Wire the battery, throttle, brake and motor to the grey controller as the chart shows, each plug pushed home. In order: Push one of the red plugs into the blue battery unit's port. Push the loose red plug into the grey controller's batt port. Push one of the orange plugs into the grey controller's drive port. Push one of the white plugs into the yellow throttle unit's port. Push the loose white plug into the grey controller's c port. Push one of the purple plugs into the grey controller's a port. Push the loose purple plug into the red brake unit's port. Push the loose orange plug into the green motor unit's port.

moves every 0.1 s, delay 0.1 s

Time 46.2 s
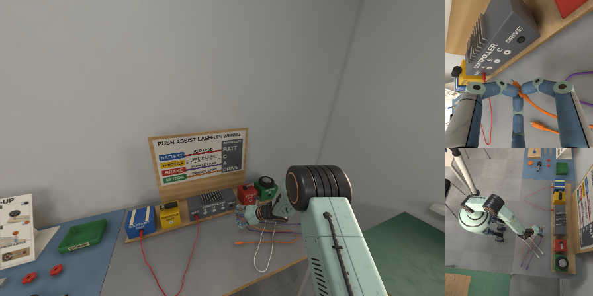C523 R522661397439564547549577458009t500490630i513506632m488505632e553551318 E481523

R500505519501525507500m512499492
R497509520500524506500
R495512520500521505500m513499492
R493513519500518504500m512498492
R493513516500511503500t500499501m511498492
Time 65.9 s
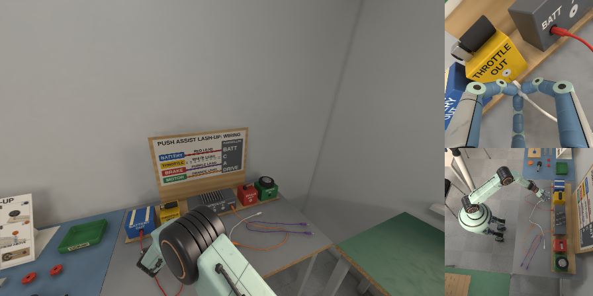C523 R437668381493552585550575458009t500489632i513505633m488505633e488567299 E481523

R499502504
hold
R500500500
hold
Rt500501500
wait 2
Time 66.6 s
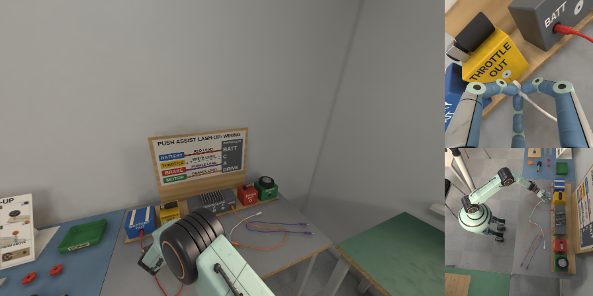C523 R436670384492552585550576458009t500489632i513505633m488505633e487570300 E481523

R499500502
R498501505
R497502506
R497501506
R498501505
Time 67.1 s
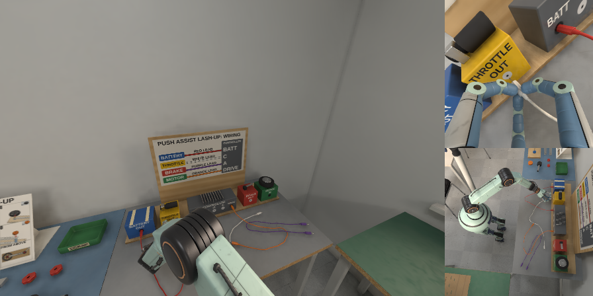C523 R436670385492552585550576458009t500489632i513505633m488505633e487571301 E481523

R498501504501500501500
R498501503
R498501503500500500500m514498491
R499501503
hold
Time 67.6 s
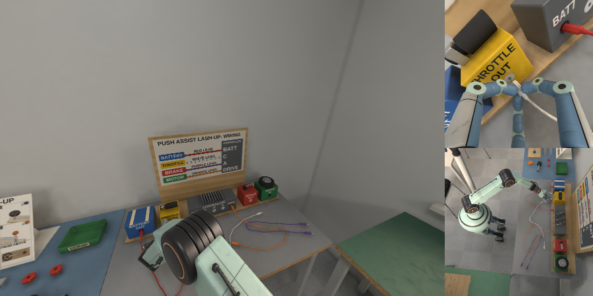C523 R434671388492551585550576459009t500489632i513506633m488506633e486573302 E481523

hold
hold
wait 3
R499499501505498501500
R499498500509496503500
R499498500511495504500t500504496i489495492m511495492
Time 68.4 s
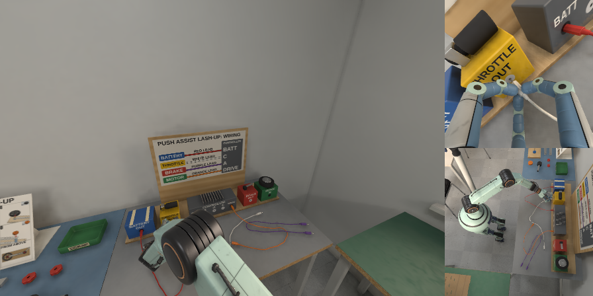C523 R434671388491549587550578461009t500490632i513506633m488506633e486574302 E481523

R498498500510496504500
R500500500500500500500i489495493
Rt500502499
hold
hold
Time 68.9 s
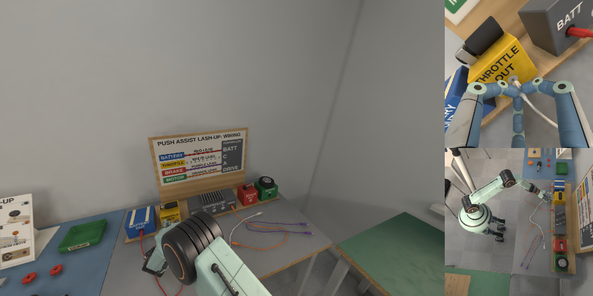C523 R434670388486541590548582470007t500491629i513505632m488505632e486575302 E481523

hold
R499499500503499501500t500501500
R498498500505498502500i488496492
R498499501504498502500m512496492
R499499501
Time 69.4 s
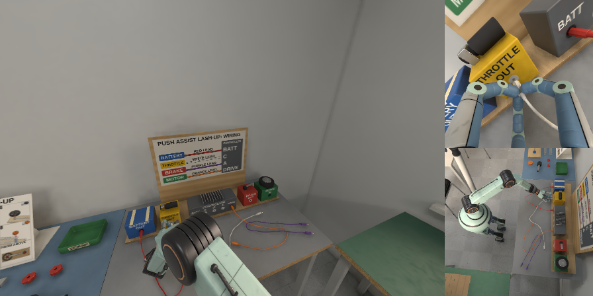C523 R434669388484538591548584473008t500491630i512505632m488505632e486576302 E481523

hold
hold
hold
R500501501t500505497i483494488m517494488
R500501502t500508495i480492484m520492484
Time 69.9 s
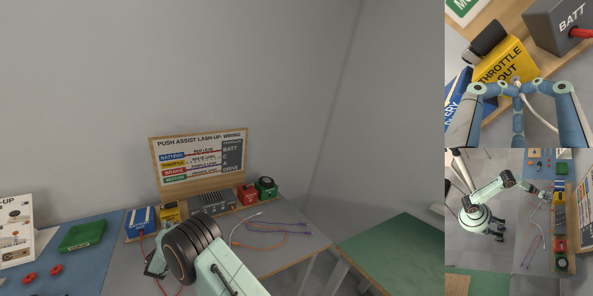C523 R433669388483536592547585475008t500491630i512505632m488505632e486576303 E481523

R500501503i480492483m520492483
R499501505
R498501506
R498501506i479491482m521491483
R498500507
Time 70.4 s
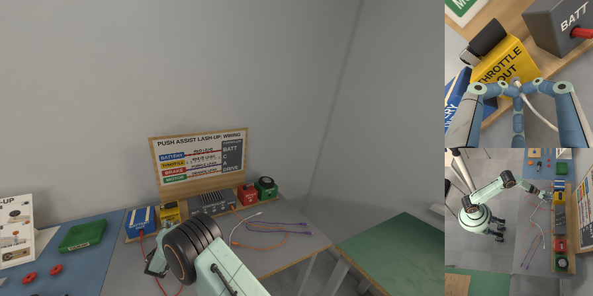C523 R433670389483536592547585475007t500492629i512506632m488506632e486577303 E481523

R497500509
R497500510
R497500510t500506498
R497501511
R497501512t500504501
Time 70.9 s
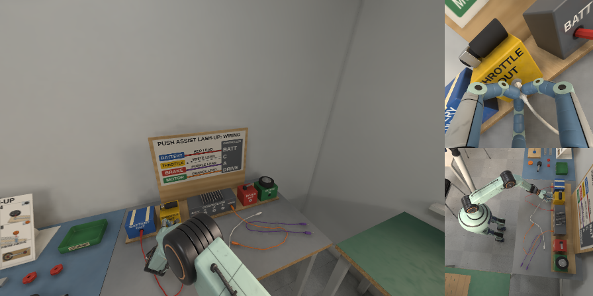C523 R432669391483537592547584475007t500493627i512507632m488507632e486577304 E481523

R497501511t500507497i481489484m519489484
R500501501
hold
hold
hold
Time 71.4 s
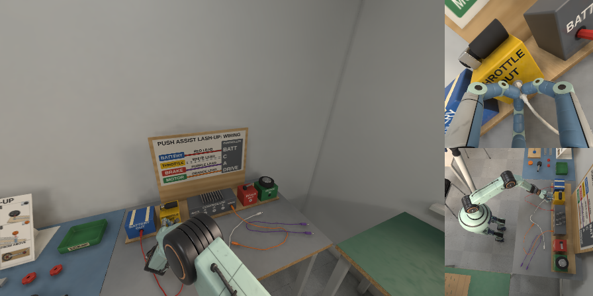C523 R432669391483536592547585475007t500493628i512507633m488506633e486577303 E481523

hold
hold
R501501500
R502501498
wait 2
Rt500506496i485493488m515493488
Rt500502498i494497496m506497496
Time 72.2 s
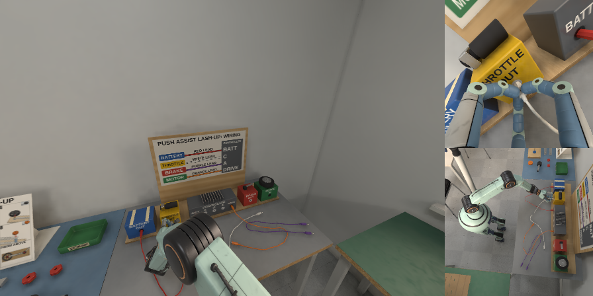C523 R433669391483536592547585475007t500492629i512506633m488505633e486577303 E481523

Rt500499500i501501500m499501500
R501501499t500497500i503502500m497502500
Rt500495500i504503500m496504500
Rt500490502i506505499m494505499
Rt500492503i504504500m496504500
Rt500494503i502502500m498502500
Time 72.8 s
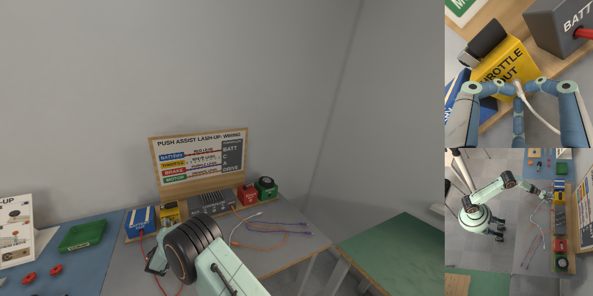C523 R433670391483536592547585475021t500484630i517509633m483509633e486577303 E481523

hold
hold
R500499500
R501497497
R502495494499499499500
R504491489
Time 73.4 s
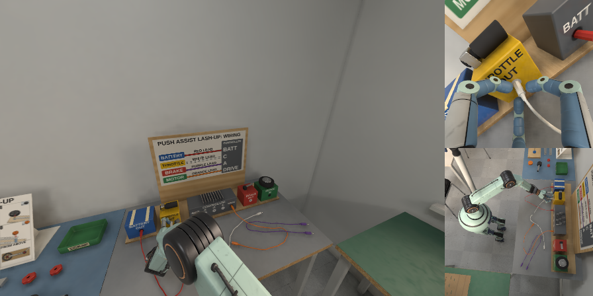C523 R433669390483537592547584475025t500480632i518510633m482510633e486577303 E481523

R506486483498499498500
R509481475497499497500
R515479472496500497500
R532484485495506498500
R549491501494513498500
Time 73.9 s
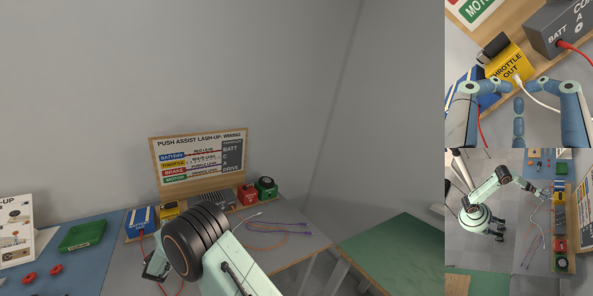C523 R440660378484542589551581471025t500480632i518510633m482510633e490563298 E481523

R556496512494518499500
R556498517494521500500
R556499520494523501500
R555500521494524503500
R555501522494525504500
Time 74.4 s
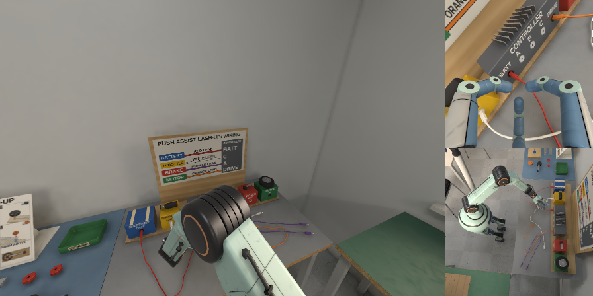C523 R470658386515552584535577447025t500480632i518510633m482510633e499555301 E481523

R555501522494526506500
R555501523495527508500
R554501524495527509500
R555501524495526510500
R555501524496526511500
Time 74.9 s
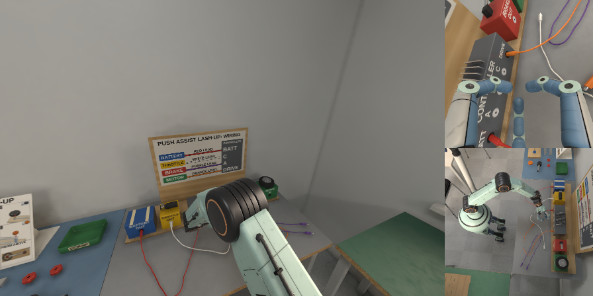C523 R501659398544564563493572431025t500480632i518510633m482510633e508556309 E481523

R555502523497525512500
R555503523498524512500
R557503523500523512500
R555504523501522512500
R555507523501520512500
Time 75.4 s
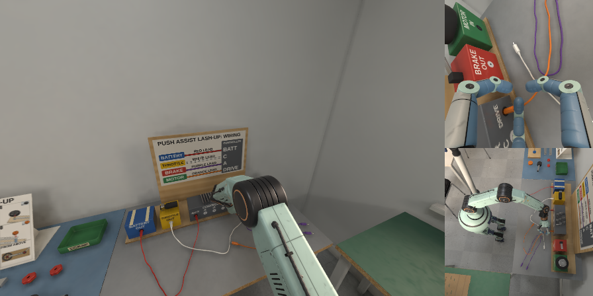C523 R532661410550578538447563443025t500480632i518510633m482510633e523561319 E481523

R553511521501518510500
R543517517501514508500
R529523512500509506500
R515522507500505503500
R505518502500502501500
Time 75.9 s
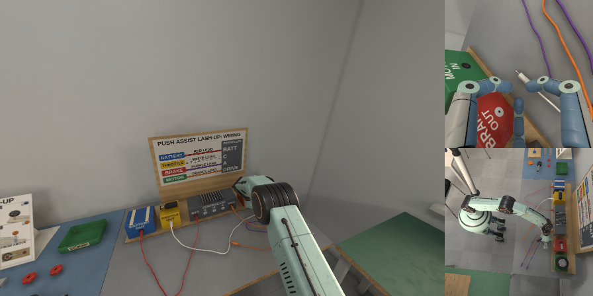C523 R554670419546585525424552460025t500480632i518510633m482510633e536572329 E481523

R500511500
R500506500
R500502500
R500500500499500500500
hold
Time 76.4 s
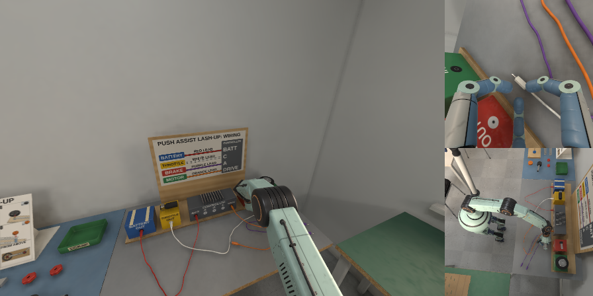C523 R555675419546586524424552461025t500480632i518510633m482510633e537576331 E481523

hold
hold
R500501500500499500500
R501503501500498500500
R503504503500497500500
R503504503500497500500
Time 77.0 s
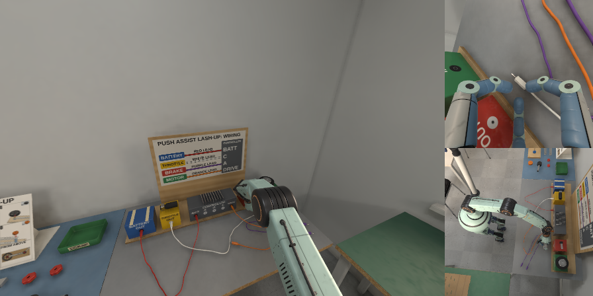C523 R555675420546586524424551460025t500480632i518510633m482510633e537576331 E481523

R503504503500497500500
R502504502500497500500
R502504502500497500500
R502505502
R501506501
